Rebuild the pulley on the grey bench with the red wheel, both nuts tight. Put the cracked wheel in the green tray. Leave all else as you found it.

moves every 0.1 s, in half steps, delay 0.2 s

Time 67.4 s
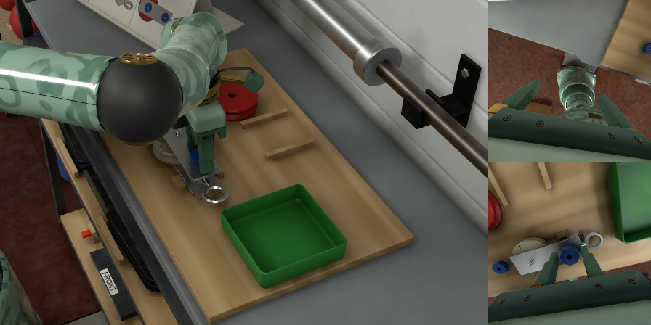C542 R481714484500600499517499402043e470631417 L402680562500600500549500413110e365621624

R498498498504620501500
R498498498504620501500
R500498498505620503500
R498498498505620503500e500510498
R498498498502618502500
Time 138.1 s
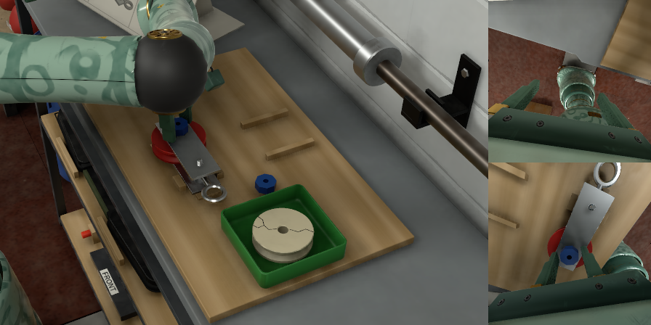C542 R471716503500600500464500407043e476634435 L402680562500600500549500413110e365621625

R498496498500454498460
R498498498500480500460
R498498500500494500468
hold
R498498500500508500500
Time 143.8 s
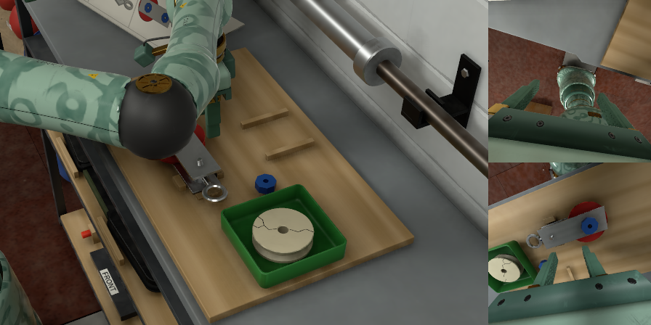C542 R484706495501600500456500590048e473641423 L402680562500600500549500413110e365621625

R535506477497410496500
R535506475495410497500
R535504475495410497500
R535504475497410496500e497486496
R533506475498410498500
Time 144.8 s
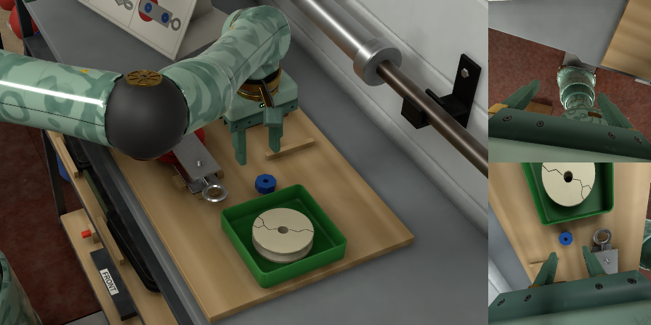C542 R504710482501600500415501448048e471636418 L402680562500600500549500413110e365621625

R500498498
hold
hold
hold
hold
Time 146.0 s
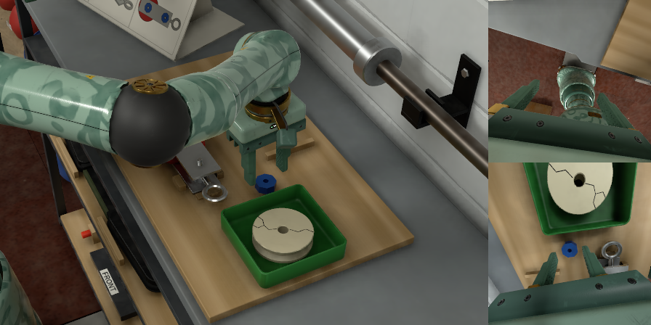C542 R506721480500600500412500452046e472642420 L402680562500600500549500413110e365621625

R498502498500500500460
R498500500500500500490
R498500500500500500490
R498496498500496500490
R498472498500486500500
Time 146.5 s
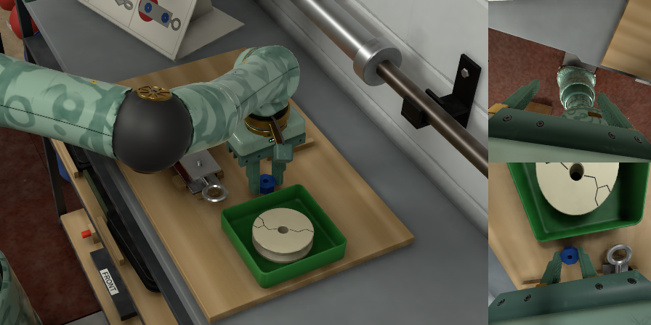C542 R506724480500600500412500453031e472643420 L402680562500600500549500413110e365621625

R496444499500474500500
R488428502498456498500
R480430505498440498500
R467454509496422499500
R453482511496410499500
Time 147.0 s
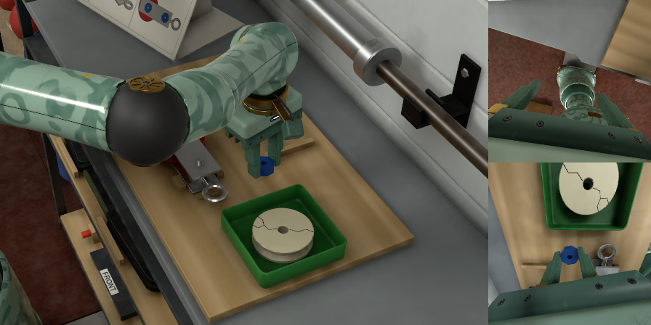C542 R505713480501600500427501432031e471639418 L402680562500600500549500413110e365621625

R445498514498406498500
R446500516498406500500e501488504
R445500514496406501500e501484504
R447498513498408498500e501488506
R457498510500428498500
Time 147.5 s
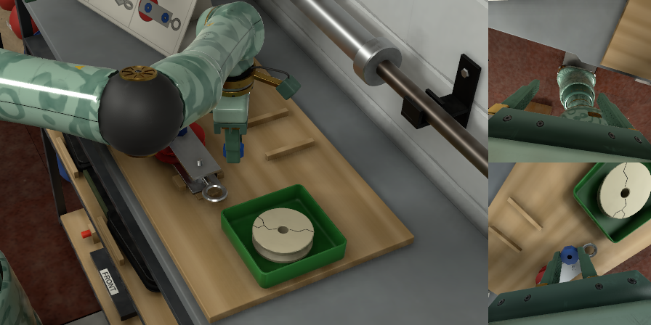C542 R493709483500600500502500400031e470634417 L402680562500600500549500413110e365621625

R469500506498448500500
R484500504498472500500
R494498501500492500500
hold
hold
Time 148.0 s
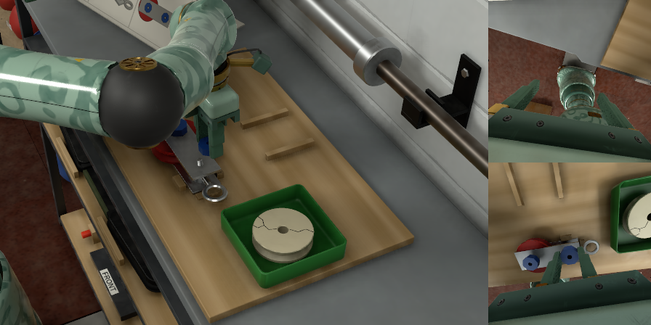C542 R485709486500600499551499414031e470632418 L402680562500600500549500413110e365621625

hold
hold
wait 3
R488498498
R477500495
R479504493
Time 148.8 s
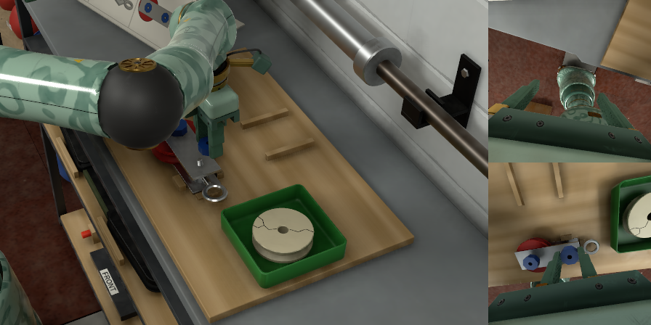C542 R484709485500600500550500413031e470632417 L402680562500600500549500413110e365621625

R487510494
R494510499
R498506500
R498506498
R498506498
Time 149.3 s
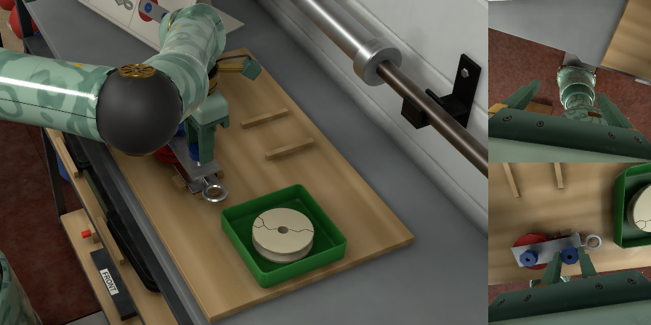C542 R481712485500600500550500413031e470633416 L402680562500600500549500413110e365621625

R498504498
hold
hold
hold
R498500500500512500500
R498502500500528502500
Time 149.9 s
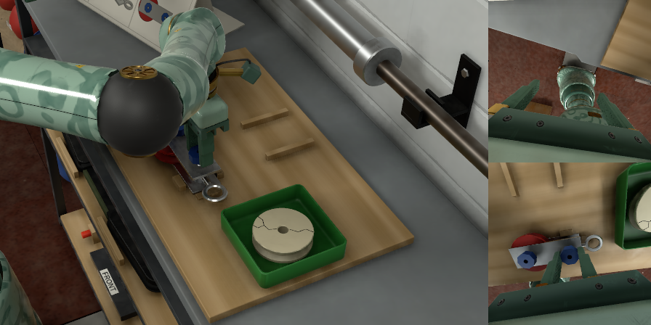C542 R481713484500600500550500413031e470634416 L402680562500600500549500413110e365621625

R498502498502562502500
R498500498504596501500
R498498498502610502500
R498498500504612501500
R498498500504614501500e499510496
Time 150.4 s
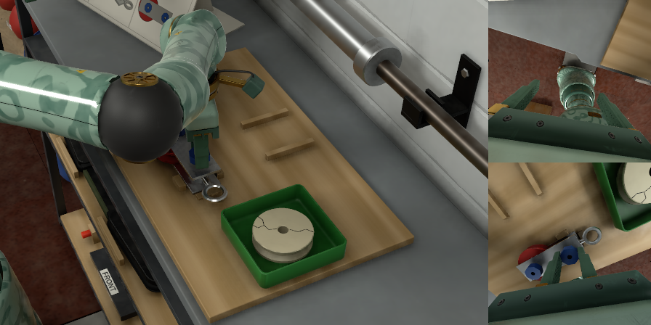C542 R481714484500600500507500400031e470636416 L402680562500600500549500413110e365621625

R498498500506614503500
R498498500508614503500
R500498500508614503500
R500498500508614501500
R500498500506614501500
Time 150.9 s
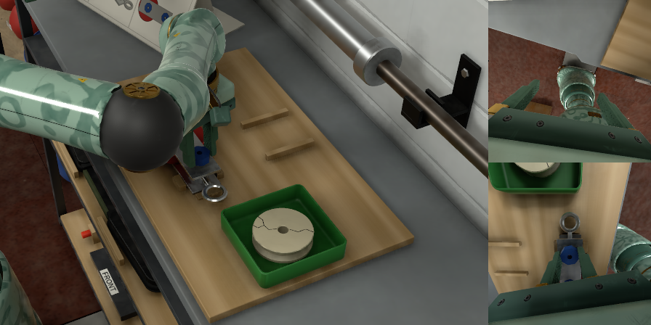C542 R481714484500600498411499454031e470640415 L402680562500600500549500413110e365621625

R500498500506614501500
R500498500506614501500e497508496
R502498500506614501500
R502498500504614501500
R502498500505614503500
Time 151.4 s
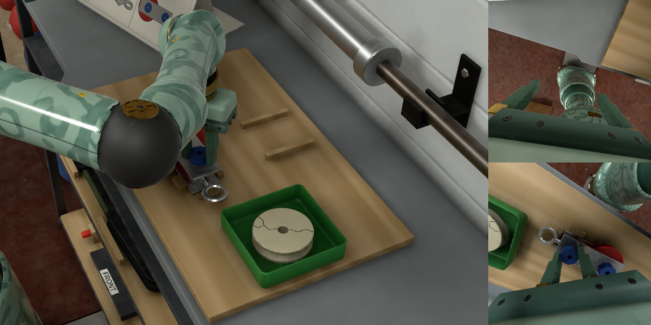C542 R480714484500600499412500547031e469643414 L402680562500600500549500413110e365621625

R502498500506614503500
R502498498506614503500
R502498500506614503500
R502498500506616501500
R502500500506614501500e497512496
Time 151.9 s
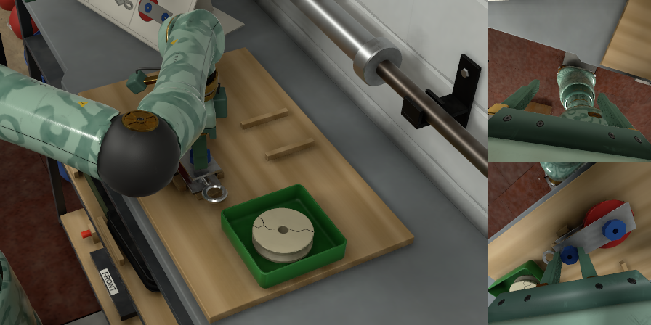C542 R480714484500600499498501600031e469647414 L401680562500600500549500413110e365621625

R502500500508614501500
R502500500508614499500
R502500498506614499500
R504498497506608501500
R504498497506574499500
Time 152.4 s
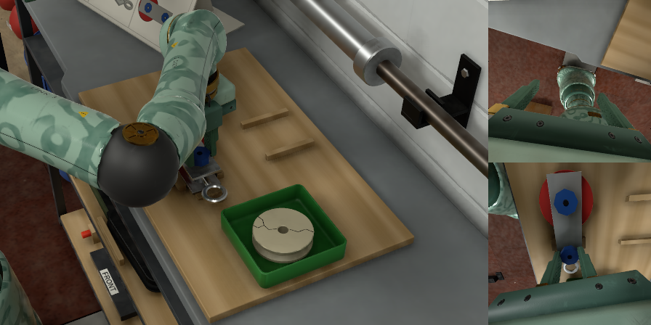C542 R480714485499600499592501540031e468652413 L401680562500600500549500413110e365621625

R502498498504538499500
R501498496502516498500
hold
hold
R498498498502500500500
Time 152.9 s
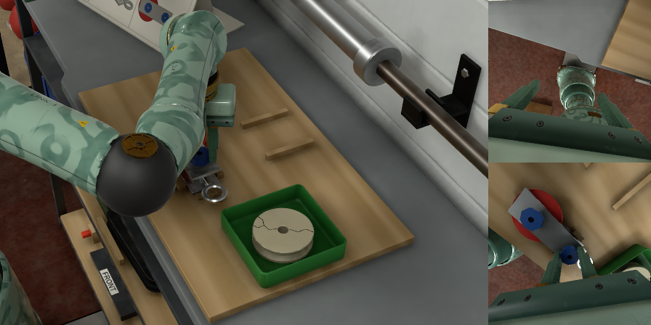C542 R480714485499600500600501493031e468654413 L401680562500600500549500413110e365621625

hold
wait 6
R498498498502498500512
R500498498500494500500
R502498498500482498500
R500498500500442498500
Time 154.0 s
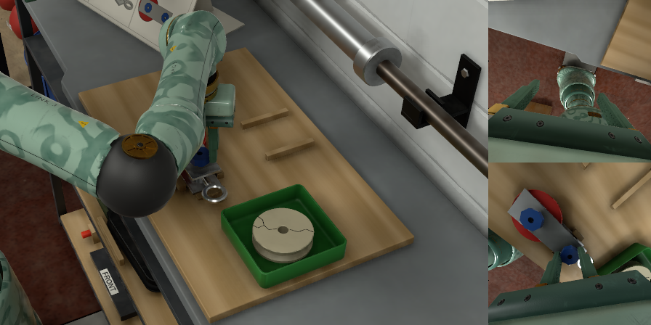C542 R480714485499600500600501493043e468654413 L402680562500600500549500413110e365621625

R498498500498402498500
R498498498497384496500
R498498498497380496500
R498498500497380496500
R498500500497380496500
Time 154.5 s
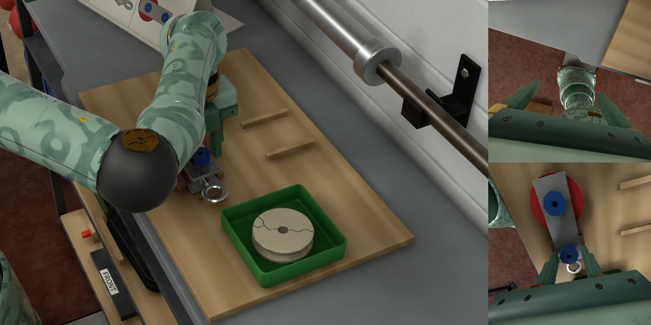C542 R481714485500600500585500553043e468652413 L402680562500600500549500413110e365621625

R498500500497380496500e505478507
R498498500495380497500
R498496500495382497500
R498498498498380498500
R498498498498380498500
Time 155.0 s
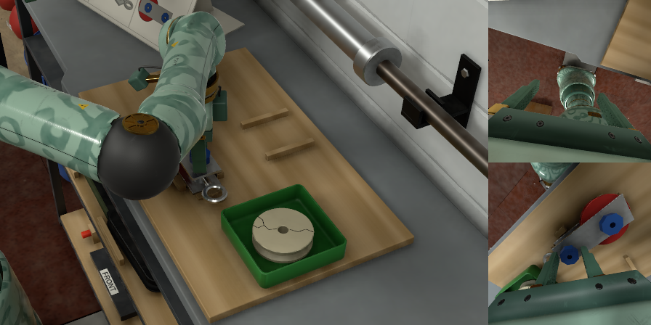C542 R481714485500600500488500599043e469647414 L402680562500600500549500413110e365621625

R500498500497382496500
R498498500497380496500
R498498500497380496500
R498498498495382497500
R498498500496380499500e503480506
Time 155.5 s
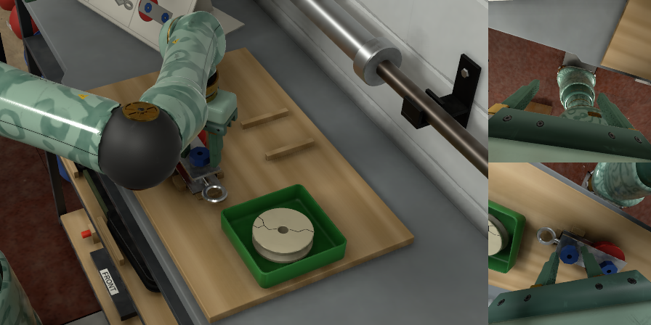C542 R481714485500600500405500532043e469643414 L402680562500600500549500413110e365621625

R498498500498380498500
R498498500497380496500
R496500499497380496500
R498498500497380496500
R498498500495380497500
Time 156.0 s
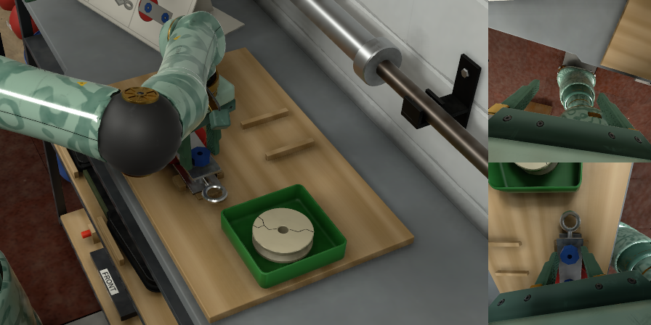C542 R481714485500600500430500429043e470639415 L402680562500600500549500413110e365621625

R498498500495380497500
R498498498498380498500e501480506
R498498498498388498500
R498498500498426498500
R498498500498466498460
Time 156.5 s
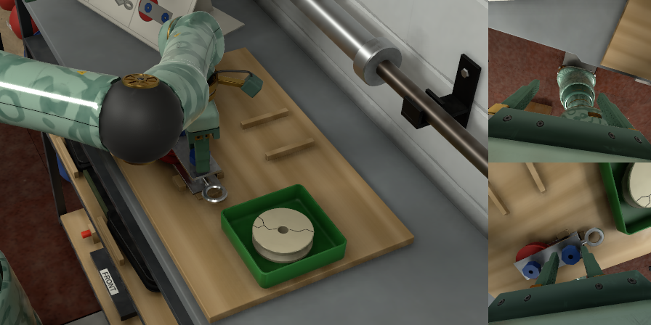C542 R480715485500600500534500406043e470635416 L402680562500600500549500413110e365621624

R498498498500490500460
R498498498500498500465
hold
R496498501502508500500
R496498501502550502500
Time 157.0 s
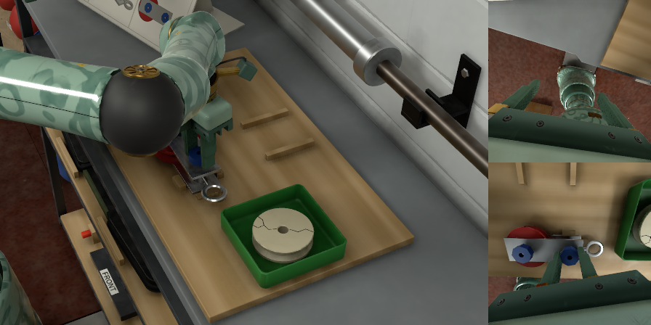C542 R481714485500600500565499424031e470634417 L402680562500600500549500413110e365621624

R496498501503596504500
R496498501505616503500
R496498501506620503500
R496498501507622505500
R496498501509622505500e496514488
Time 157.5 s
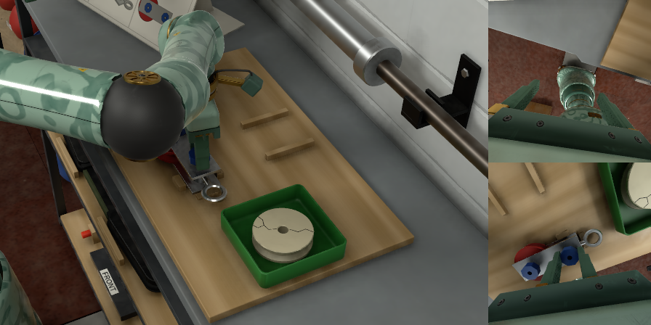C542 R481715485501600498513498401031e470636417 L402680562500600500549500413110e365621624

R498498500508622503500
R498498500508620501500
R498498500508620501500
R498498502508620501500
R500498502508620501500
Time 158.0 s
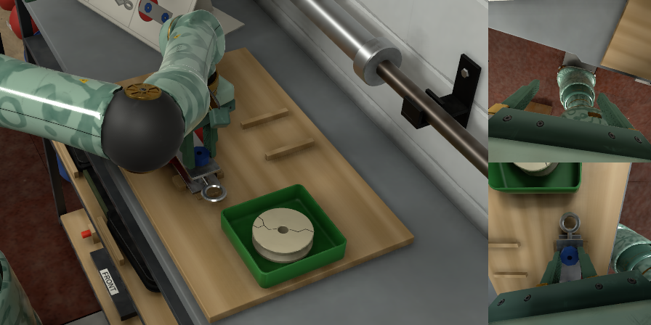C542 R480715484500600498410499456031e470641415 L402680562500600500549500413110e365621625

R500498502508620501500
R500498500506618501500e497512492
R500498500506618501500
R500498500506620501500
R500498500506620501500
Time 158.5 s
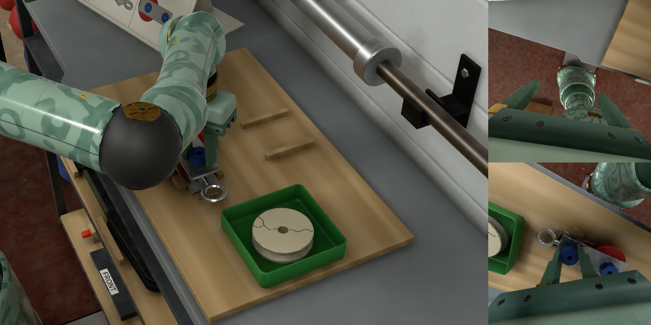C542 R480715485499600499421500562031e469645414 L402680562500600500549500413110e365621625

R500498500506620501500
R500498500506620501500
R500498500506620501500e497512494
R502498500508620501500
R502498500508620501500
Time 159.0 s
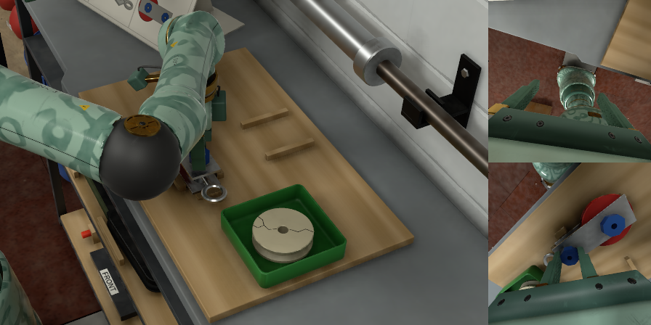C542 R480715485500600498522502598031e469649414 L402680562500600500549500413110e365621625

R502498500508620501500
R502498500508620501500
R502498498506614499500
R502498498506582499500
R502498498504544499500
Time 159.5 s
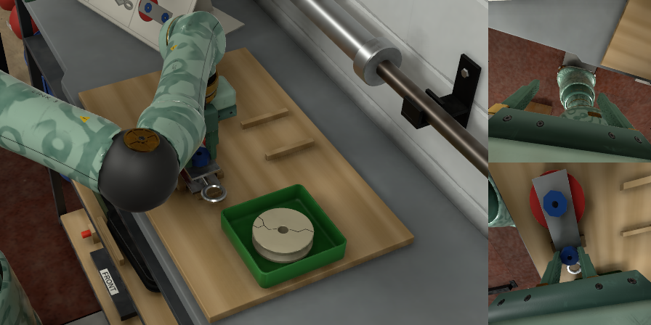C542 R480715485499600499597501523031e468654414 L401680562500600500549500413110e365621625

R502498498504518499500
hold
hold
R500498498500500500500
hold
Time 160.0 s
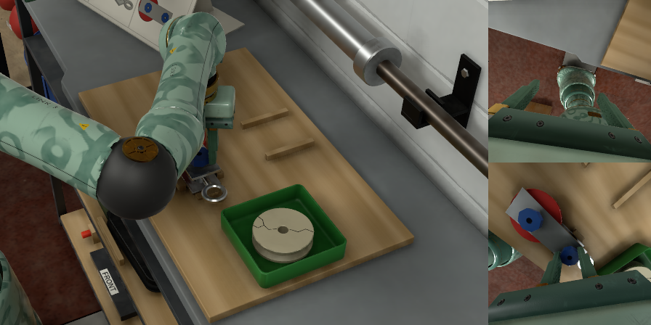C542 R480715485499600499600501492031e468655413 L401680562500600500549500413110e365621625

hold
hold
R498498498500500500500
hold
hold
hold
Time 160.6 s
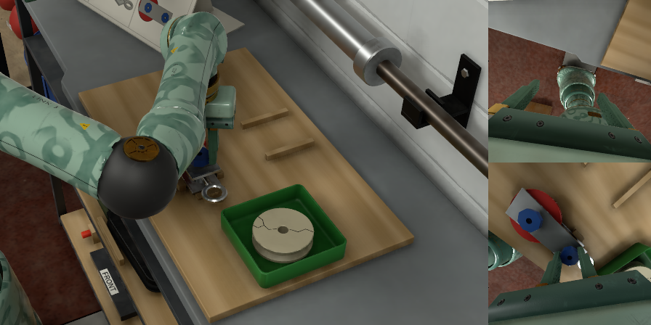C542 R480715485499600498600501491031e468655414 L402680562500600500549500413110e365621625

R498498498502498498512
R500498498502492498500
R500498498502480498500
R500498500501442496500
R498498500499402496500
R498498498498384498500
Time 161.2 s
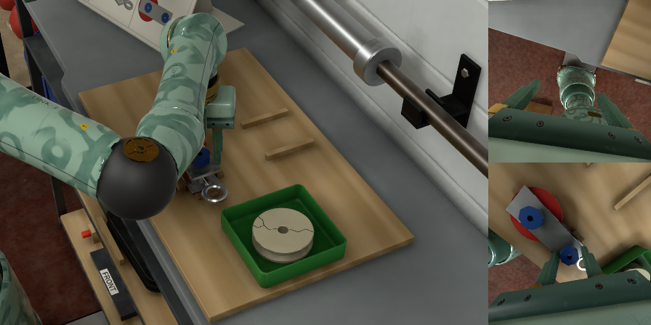C542 R480715485499600499600501498043e468655413 L402680562500600500549500413110e365621625

R498498498496382499500
R498498500495380497500
R498498500497380496500
R498496500497380496500
R498496498497382496500e505476505
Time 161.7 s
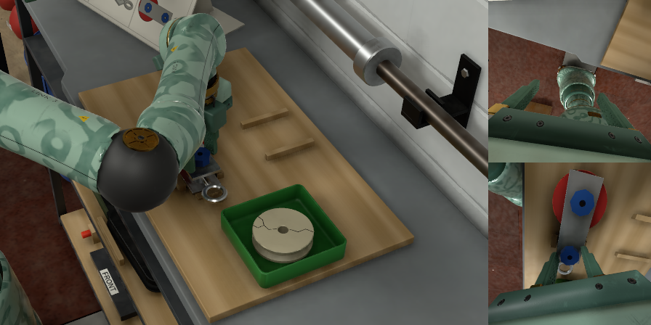C542 R480715485500600500553501585043e468651413 L402680562500600500549500413110e365621625

R498498498497382496500
R498498500498380498500
R498498500496380499500
R498498500497380496500
R498498500497382496500
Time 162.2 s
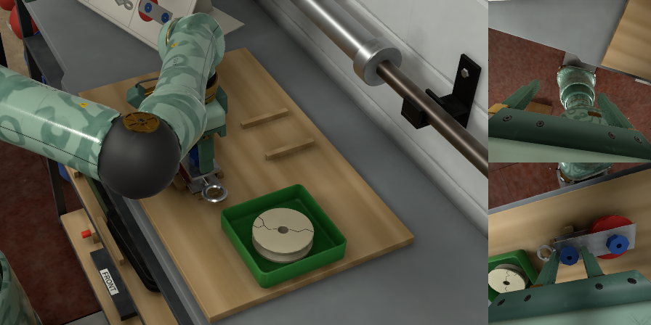C542 R480715485500600500437500578043e469646414 L402680562500600500549500413110e365621625

R498498498497380496500
R498496500497380496500
R498498500495380497500
R498498500496382499500e503482506
R498498498498380498500
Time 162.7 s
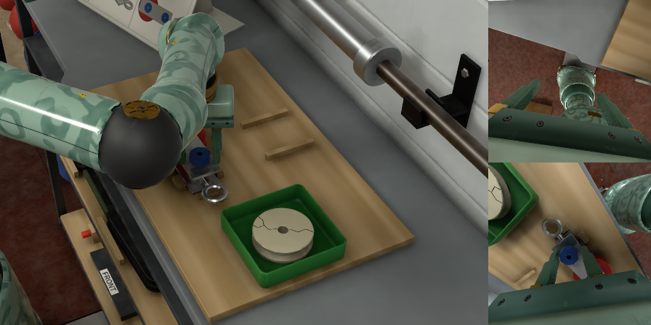C542 R480715485500600500401500488043e469643414 L402680562500600500549500413110e365621625

R498498498497380496500
R498498498497380496500
R498498500497380496500
R498498500495382497500e503480508
R498498500495380497500
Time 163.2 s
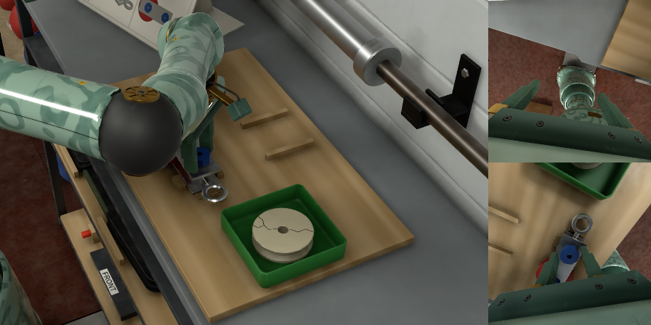C542 R480715485500600500468500405043e470639415 L402680562500600500549500413110e365621625

R498498500498388498500
R498498500498426498500
R500496498498466498460
R498498498500488500460
R496498501500498500469
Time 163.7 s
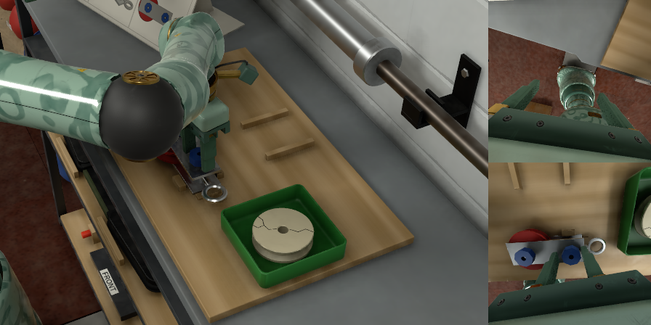C542 R480715485500600500561500421043e470635417 L402680562500600500549500413110e365621625

R496498501500500500500
R496498501502508500500
R496498501502550502500
R496498501503596504500
R496498501505618503500
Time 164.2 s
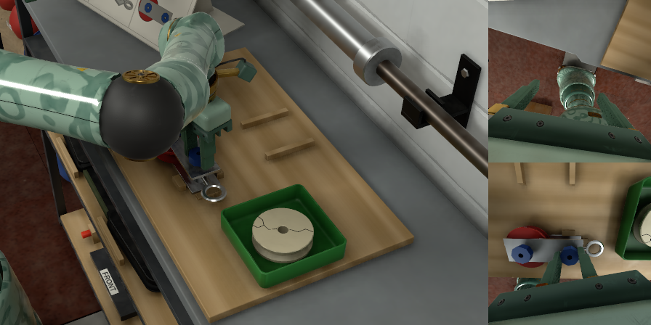C542 R481715485500600500560500420031e470636416 L402680562500600500549500413110e365621625

R496498501506622503500e500512498
R496498503507622505500
R496498503509622505500
R498498500508620503500
R498498500508620501500
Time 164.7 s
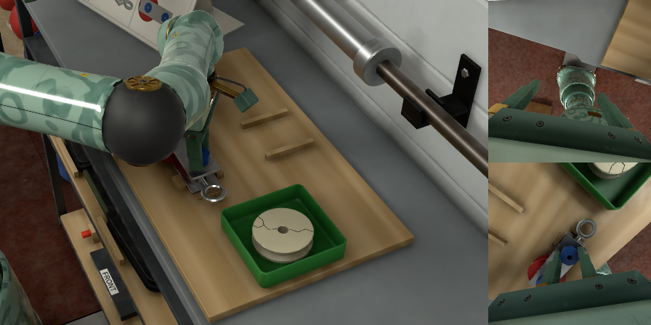C542 R480715485500600497457498410031e470639416 L402680562500600500549500413110e365621625

R498498500508620501500
R498498502508620501500
R498498502508620501500
R498498500506620501500e497512494
R500498500506620501500
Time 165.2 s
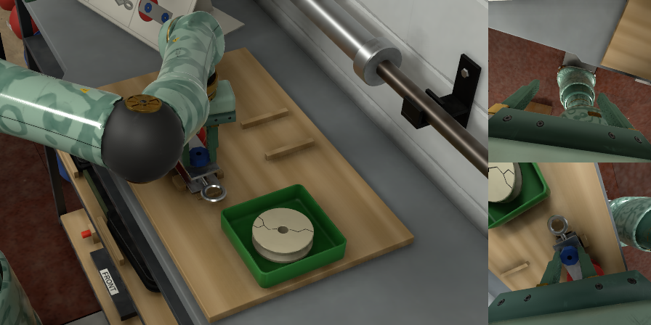C542 R480715485500600498400500500031e470644415 L402680562500600500549500413110e365621625

R500498500506620501500
R500498500506620501500
R500498500506620501500
R500498500506620501500
R500498500506620501500
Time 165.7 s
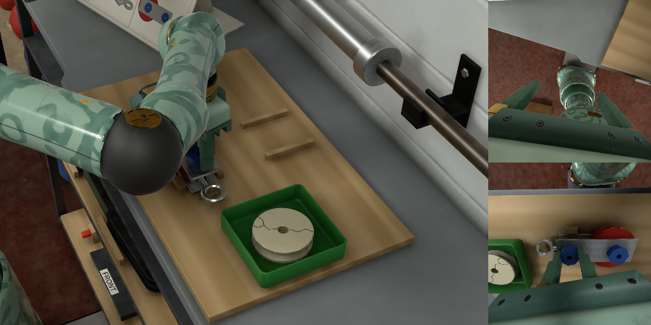C542 R480715485500600498447501585031e469647414 L402680562500600500549500413110e365621625

R500498500508620501500e495512495
R500498500508620501500
R500498500508620501500
R500498500508618501500
R500498500508620501500
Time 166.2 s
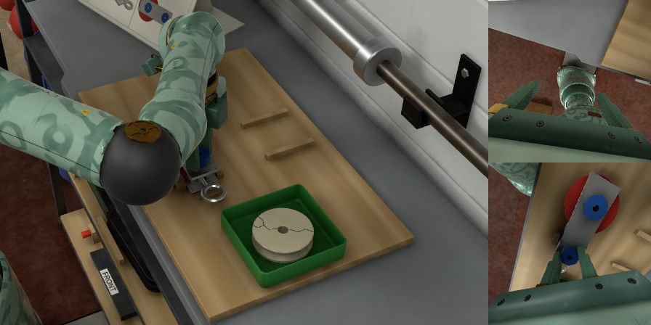C542 R480715485500600498554502584031e469651414 L401680562500600500549500413110e365621625

R500498500506614501500
R502498500506582499500
R502498500504544499500
R502498500504518499500
hold
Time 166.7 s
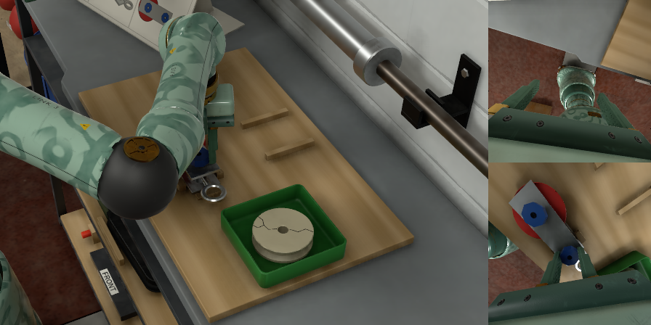C542 R480715485499600499600501497031e468656414 L401680562500600500549500413110e365621625

hold
R498498498500500500500
hold
hold
hold
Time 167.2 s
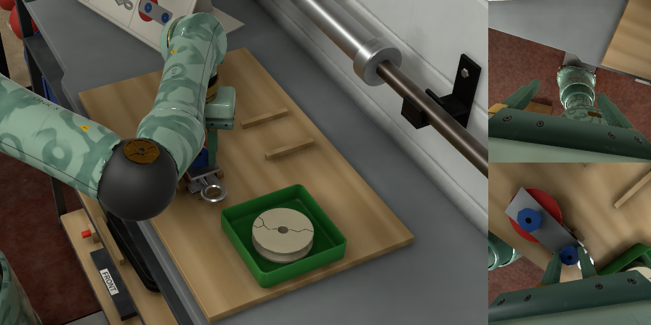C542 R480715485498600498600501491031e468656414 L402680562500600500549500413110e365621625

R500498498502494498512
R500498498503480495500
R500498498501442496500
R498498500499404496500
R498496502497386496500
